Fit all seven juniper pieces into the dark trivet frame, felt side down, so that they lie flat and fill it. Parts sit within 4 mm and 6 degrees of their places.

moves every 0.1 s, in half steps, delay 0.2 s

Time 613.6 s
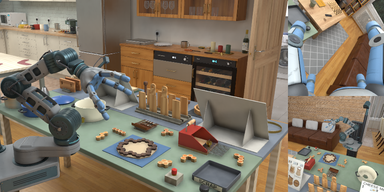C518 R474593521576550459453499412161t500407658i593500658m500593658r407500658e364593566

hold
Ri503500499r497500499
Ri511500495r489500495
Ri518500490r482500490
Ri522500486r478500486
Ri515500490r485500490
Ri512500491r488500491
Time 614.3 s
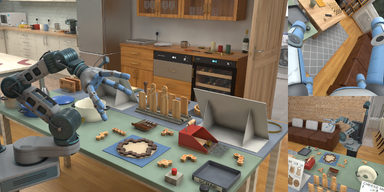C518 R474593521576550459453499412161t500407658i606500651m500593658r394500651e364593566

Ri508500494r492500494
Ri506500495r494500495
Rt500501500i504500496m500499500r496500496
R507512510500498503500t500512500m500488500
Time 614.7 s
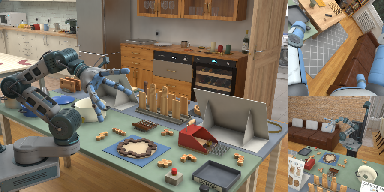C518 R474593521576550459453499412161t500407658i621500641m500593658r379500641e364593566

R519530523496496507500
R534552540492492517500t500511499m500489499
R546568553490486529500t500511499m500490499
R555578561489478536500t500512500m500489500
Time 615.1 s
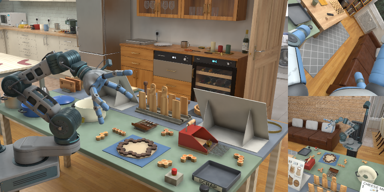C518 R477597524575552459455496411146t500418658i624500638m500583658r376500638e365592567

R558582564486474542500t500512500m500488500
R558582564486468544500t500513500m500488500
R558584564486464547500t500512500m500488500
R559584563489460547500t500512500m500488500
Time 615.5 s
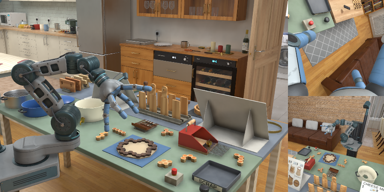C518 R490617539562571466479474406115t500434657i624500638m500568658r376500638e380576569

R559584566492456547500t500512500m500488500
R558584564495454547500t500512500m500488500
R559584563498452547500t500512500m500488500
R559584563500450544500t500512500m500488500
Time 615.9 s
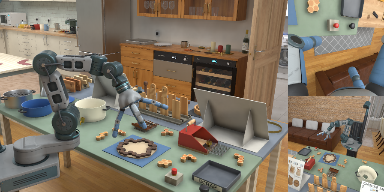C518 R500634552544586476514466407089t500448657i624500638m500556658r376500638e398569569

R559586563504452539500t500511500m500488500
R558586561509454535500t500505500m500488500
R556588560508454532500t500504500m500494500
R552590553510458528500t500501500m500498500
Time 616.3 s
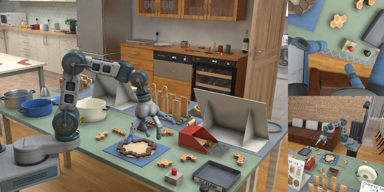C518 R512653566520597488556478420061t500462657i624500638m500542658r376500638e427568569

R546592548512466522500t500505499i500500501m500495498r500500501
R532582533511476515500t500501500m500498500
R518566516507486507500t500503499m500494498
R507540504504494501500t500498501m500500501
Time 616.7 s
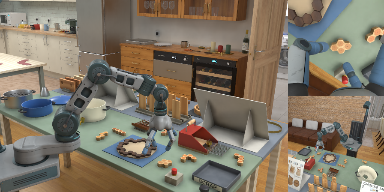C518 R522673578502600498579497439051t500466657i624500638m500536657r376500638e452579571

hold
R501500499m500502501
hold
hold
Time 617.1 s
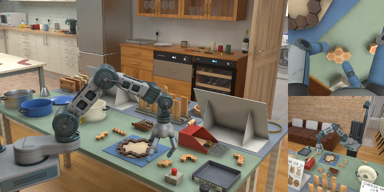C518 R524680579499600500582500442051t500465658i624500638m500535657r376500638e459584571

R507504487
R519508468
R521518465
R511530483
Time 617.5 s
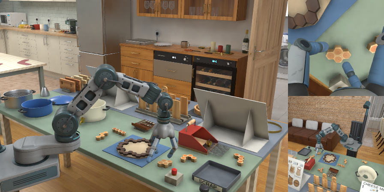C518 R525680577500600500582500442052t500465658i624500638m500535658r376500638e459584570

R501536499
R499534501
R500524500
R500510500
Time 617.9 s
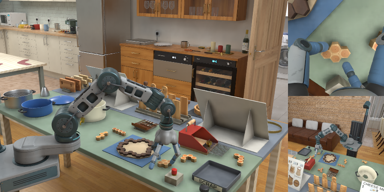C518 R527687574500600500582500442052t500465658i624500638m500535658r376500638e463588568

hold
hold
Rt500502500m500499500
R500502500t500506500m500495500
hold
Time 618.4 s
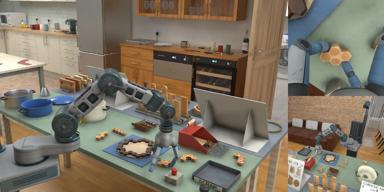C518 R527689574500600500581500442052t500465658i624500638m500535658r376500638e464589568

Rt500506500m500495500
Rt500506500m500495500
Rt500506500m500495500
Rt500502499m500497499
